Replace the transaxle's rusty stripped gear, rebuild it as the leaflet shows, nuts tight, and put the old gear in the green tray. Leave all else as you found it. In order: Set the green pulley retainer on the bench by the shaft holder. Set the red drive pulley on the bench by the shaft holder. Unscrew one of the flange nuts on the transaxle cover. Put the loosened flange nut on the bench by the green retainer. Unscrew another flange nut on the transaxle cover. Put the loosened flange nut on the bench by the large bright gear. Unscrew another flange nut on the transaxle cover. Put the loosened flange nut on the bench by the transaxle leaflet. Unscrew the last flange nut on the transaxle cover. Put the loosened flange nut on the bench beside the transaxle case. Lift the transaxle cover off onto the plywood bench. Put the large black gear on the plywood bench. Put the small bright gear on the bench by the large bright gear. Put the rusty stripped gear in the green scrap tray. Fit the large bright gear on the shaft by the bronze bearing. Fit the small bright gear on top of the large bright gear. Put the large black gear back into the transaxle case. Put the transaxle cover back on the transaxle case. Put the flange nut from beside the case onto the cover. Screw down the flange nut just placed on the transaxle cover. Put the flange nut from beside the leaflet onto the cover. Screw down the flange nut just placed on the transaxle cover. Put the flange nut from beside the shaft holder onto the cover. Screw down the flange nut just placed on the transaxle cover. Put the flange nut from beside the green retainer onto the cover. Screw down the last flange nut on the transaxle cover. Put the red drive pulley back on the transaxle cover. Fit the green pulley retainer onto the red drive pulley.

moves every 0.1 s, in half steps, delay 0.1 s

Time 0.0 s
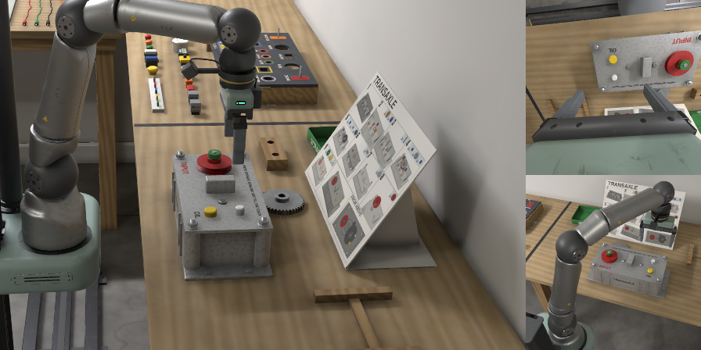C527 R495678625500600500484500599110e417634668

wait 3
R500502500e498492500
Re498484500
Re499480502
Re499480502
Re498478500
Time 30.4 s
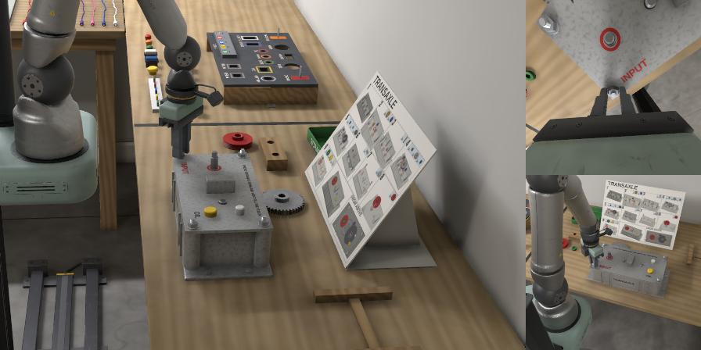C527 R465712685500600500456500410027e418577678

R500500500500550500500
R500500500502592500500
R500500500502610500500
R500500500500614500500
R500500500500614500500
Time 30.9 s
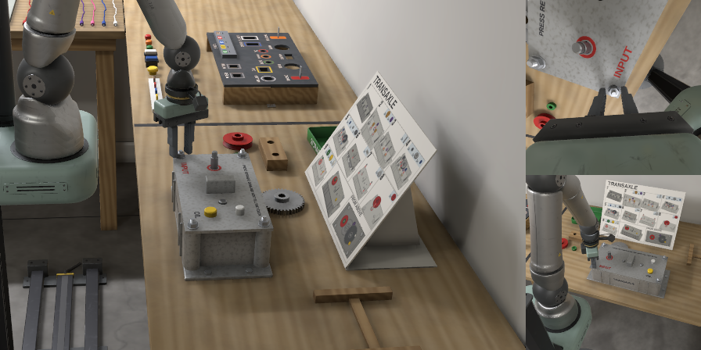C527 R465712685500600501413500450027e417577679

R500500500500614500500
R500500500500612500500
R500500500500614500500
R500500500500614500500
R500500500502614500500
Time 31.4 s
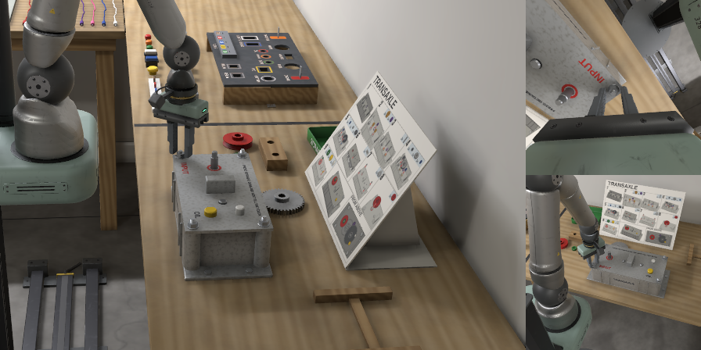C527 R465712685501600500416500554027e417577681

R500500500502614500500
R500500500500612502500
R500500500500612502500
R500500500500614500500
R498500500500614500500
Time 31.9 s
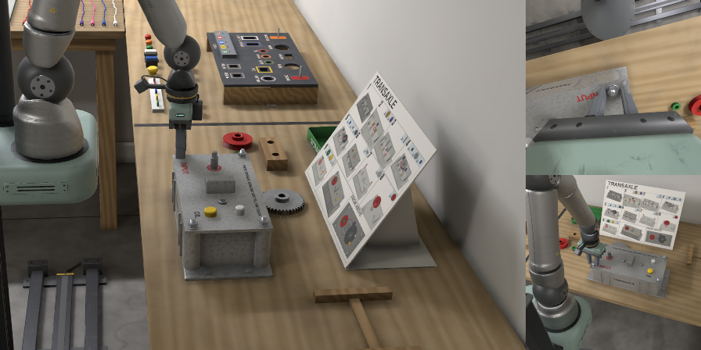C527 R465712685500600500509500600027e417577683

R500500500500614500500
R500502500500614500500
R500500500500612500500
R500500500500612500500
R500500500500614498500
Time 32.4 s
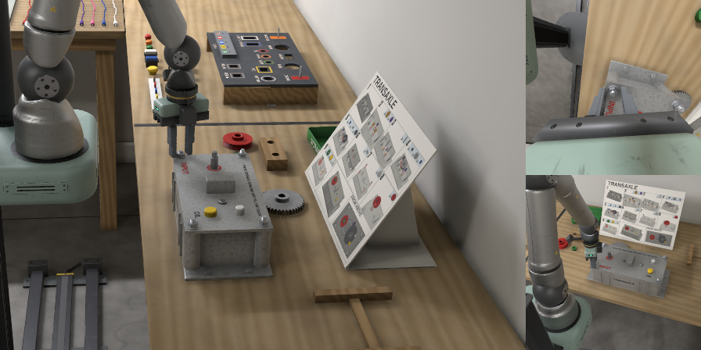C527 R465712685500600500592501538027e417577685

R500500500500614498500
R500500500502614500500
R500500500502612500500
R500500500500604500500
R500500500500566500500
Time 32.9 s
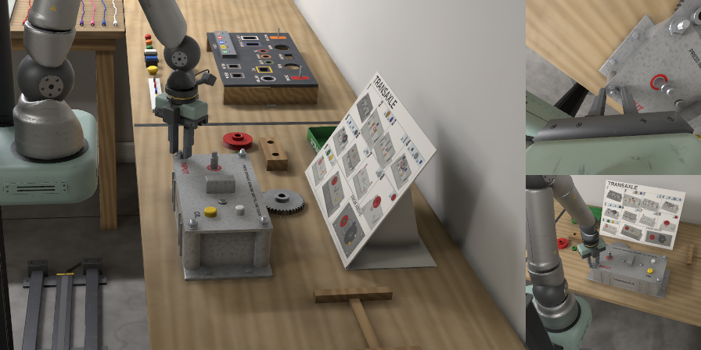C527 R465712685500600500577500436027e417577688

R500500500500522500500
hold
hold
R500500500500500500473
hold
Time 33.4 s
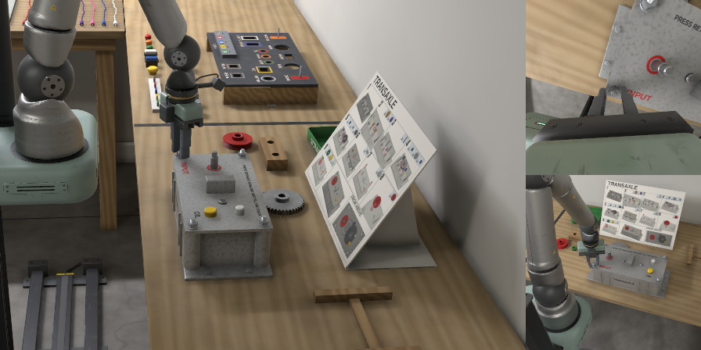C527 R465712685500600500555500416027e417577688

hold
hold
R500500500500492500500
R500500500500450500500
R500500500500408500500
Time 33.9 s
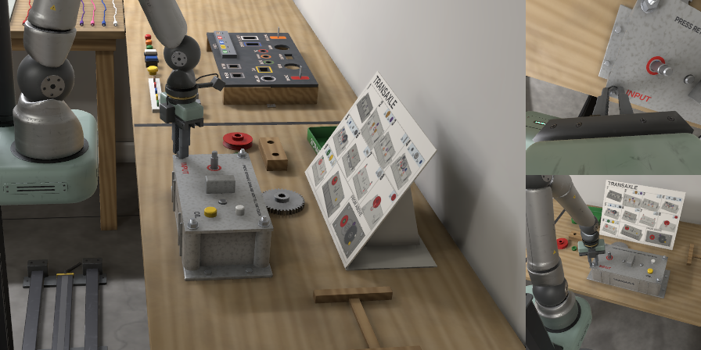C527 R465712685500600500561500421016e417577688

R500500500500390500500
R500500500498386500500
R500500500498388500500
R500500500500388500500
R500500500500386500500
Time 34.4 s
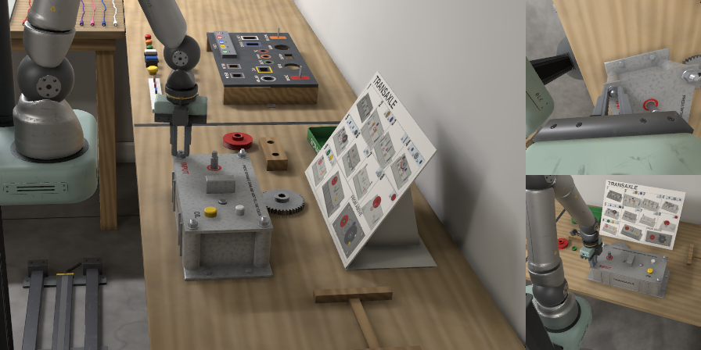C527 R465712685500600500599500513016e417577686

R500500500500386500500
R502500500500386500500
R502500500500386500500
R502500500500388500500
R502500501500388498500
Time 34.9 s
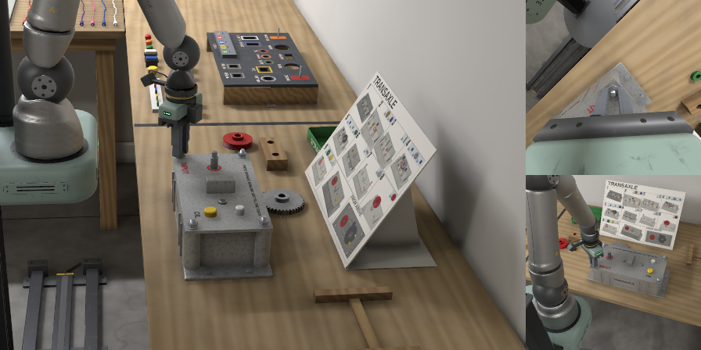C527 R465712685500600500534500594016e417577684

R502500501500386498500
R502500501500386500500
R502500501500386500500
R502500501500386498500
R502500501500386498500
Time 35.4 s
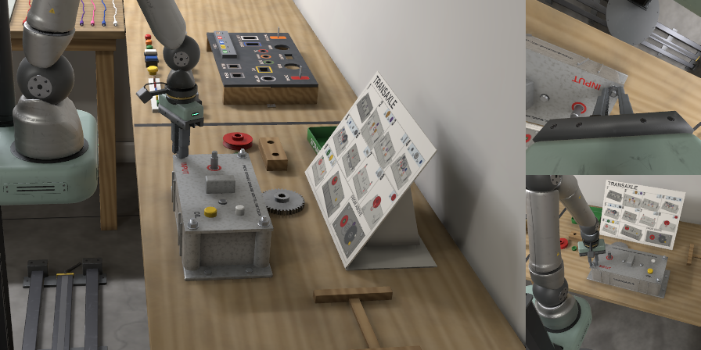C527 R465712685500600500432500574016e417577682

R500500502500386500500
R500500502500386500500
R500500502500386498500
R500500502500386498500
R500500502500388500500
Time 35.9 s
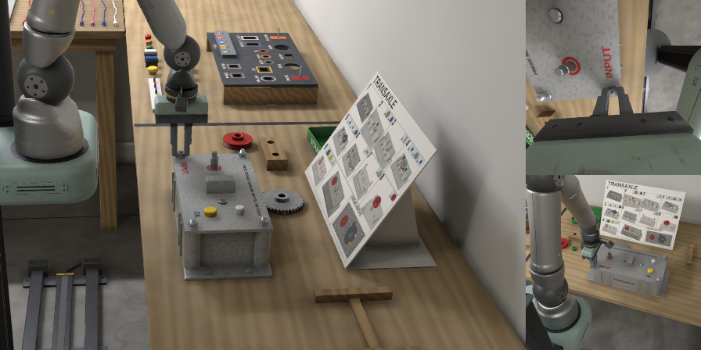C527 R465712685500600500404500473016e417577680

R500500502500388500500
R500500502500394500511
R499500502500434500500
hold
R500500500
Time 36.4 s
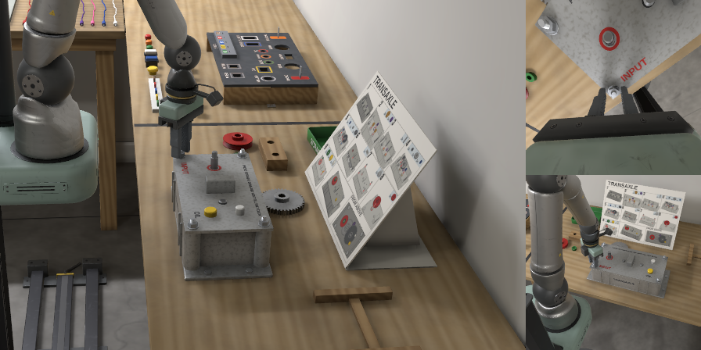C527 R465712685500600500455500411027e417577678

R500500500500508500500
R500500500500548500500
R500500500500592500500
R500500500500610500500
R500500500500614500500
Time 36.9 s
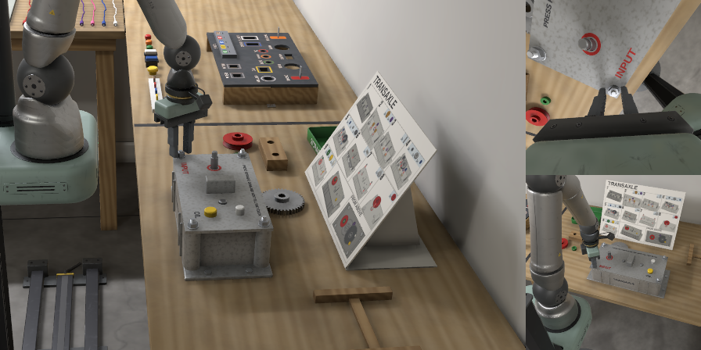C527 R465712685500600500419500441027e417577679

R500500500500614500500
R500500500500614500500
R500500500500614500500
R500500500500612500500
R500500500500612500500
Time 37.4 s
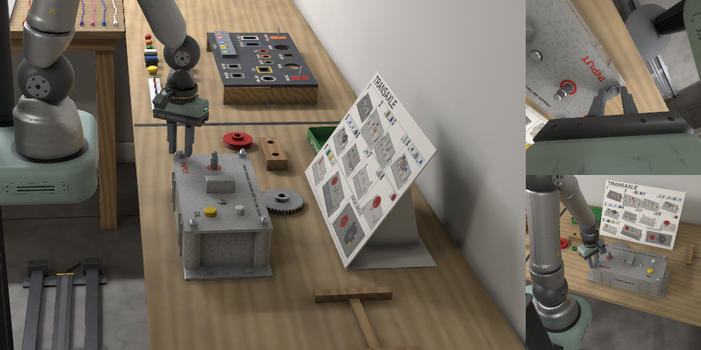C527 R465712685500600500410500545027e417577681

R500500500500614500500
R500500500500614500500
R500500500500614500500
R500500500502614500500
R500500500502614500500
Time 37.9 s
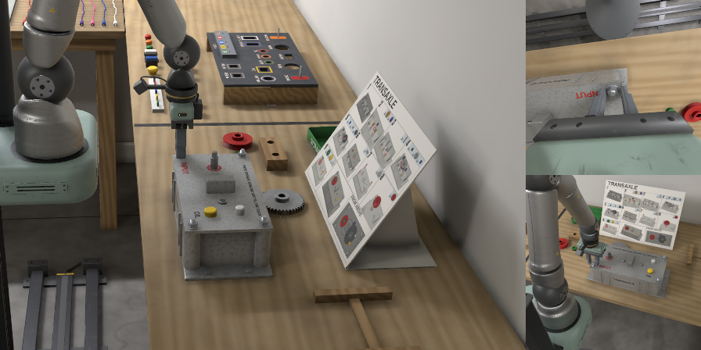C527 R465712685500600500498500600027e417577683

R500500500500612500500
R500500500500612500500
R500500500500614500500
R500500500500614500500
R500500500500612500500
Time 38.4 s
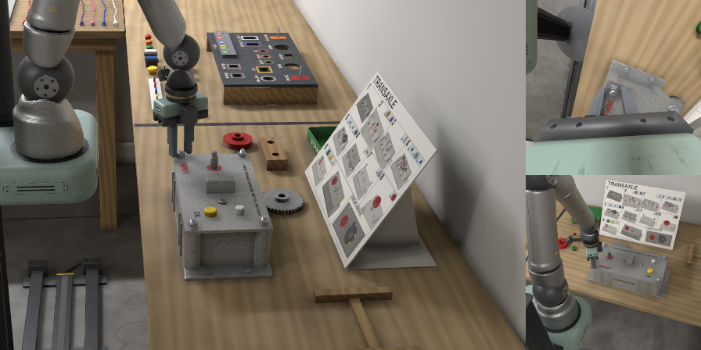C527 R465712685500600500582500557027e417577685

R500500500500614500500
R500500500500614500500
R500500500500612500500
R500500500500612500500
R500500500500606500500
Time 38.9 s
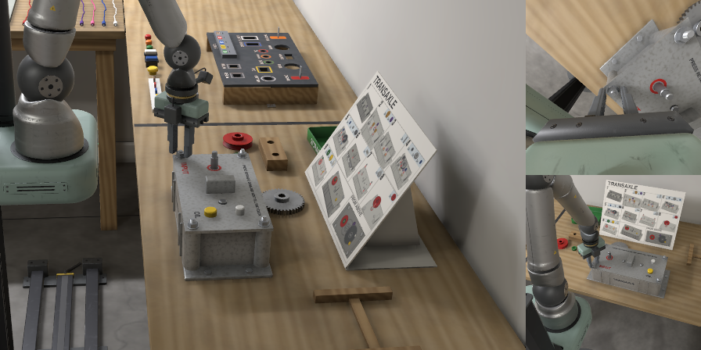C527 R465712685500600500583500444027e417577687

R500500500500566500500
hold
hold
hold
R500500500500500500473
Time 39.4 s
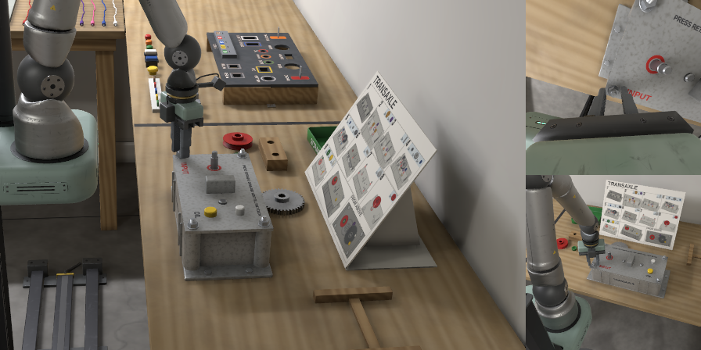C527 R465712685499600500555500416027e417577688

hold
hold
hold
R500500500500474500500
R500500500500428500500
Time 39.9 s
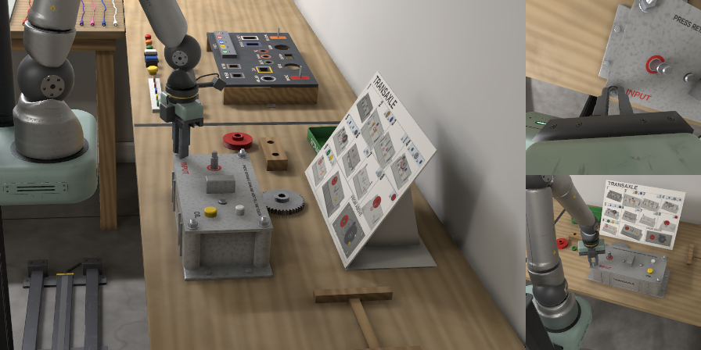C527 R465712685499600500555500416016e417577688

R500500500500396500500
R500500500500388500500
R500500500500388500500
R500500500500386500500
R500500500500386500500
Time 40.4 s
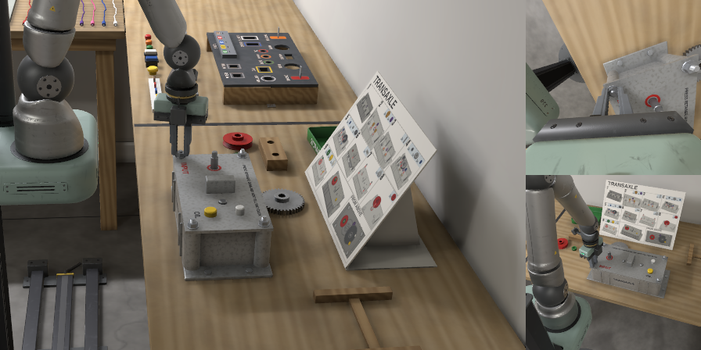C527 R465712685500600500600500491016e417577686

R500500500500386500500
R500500500500386500500
R500500500500386500500
R502500501500386500500
R502500501500386500500
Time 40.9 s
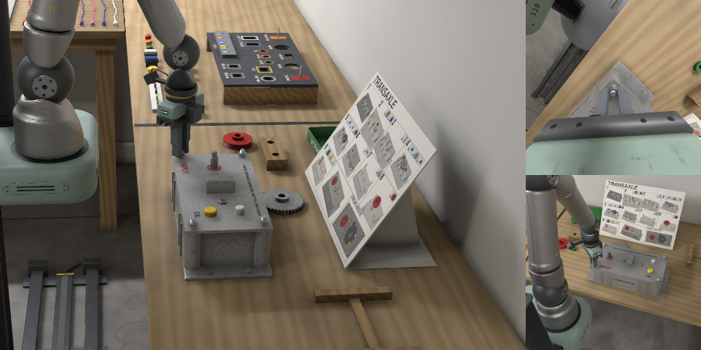C527 R465712685500600500553500585016e417577684

R502500501500388500500
R502500501500386498500
R502500501500386498500
R500500502500388500500
R500500502500388500500
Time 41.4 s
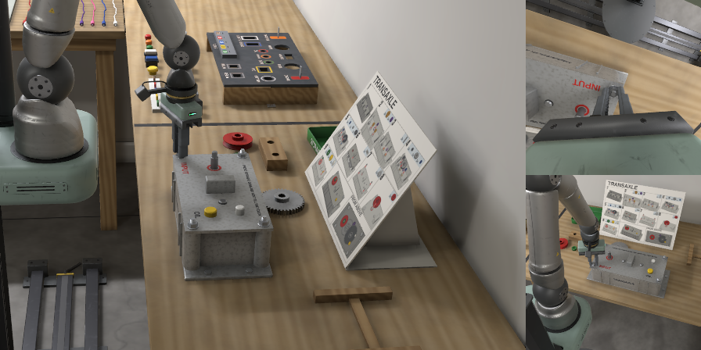C527 R465712685500600500441500581016e417577682

R500500502500386498500
R500500502500386498500
R500500502500386500500
R500500502500386500500
R500500502500386498500
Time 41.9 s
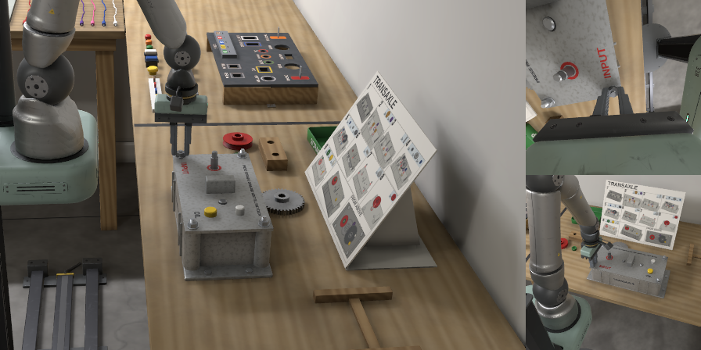C527 R465712685500600500401500485016e417577680

R500500502500386500500
R500500502500386500500
R500500502500412500511
R500500502500460500500
hold
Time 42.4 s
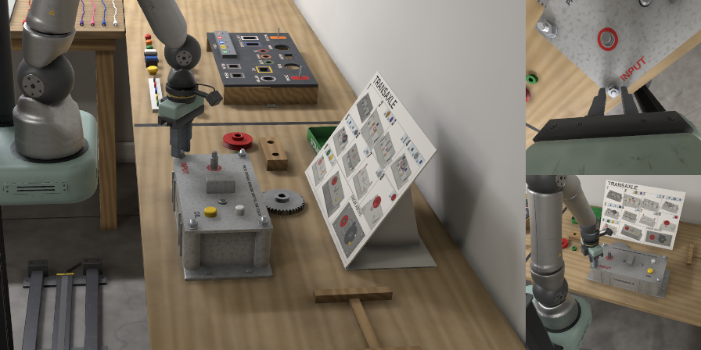C527 R465712685499600500454500411027e417577678

hold
R500500500500526500500
R500500500500572500500
R500500500500604500500
R500500500500612500500
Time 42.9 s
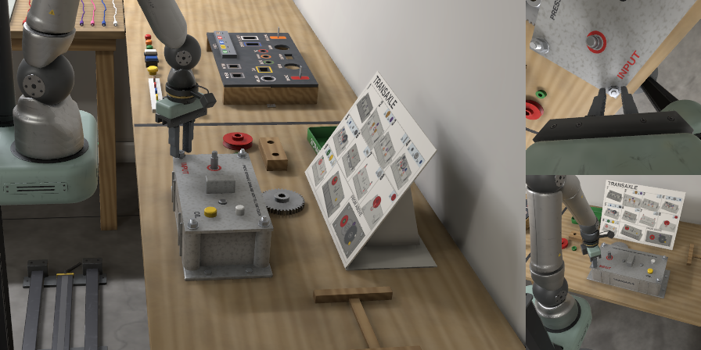C527 R465712685500600500434500425027e417577679

R500500500500612500500
R500500500500614500500
R500500500500614500500
R500500500500612500500
R500500500500614500500
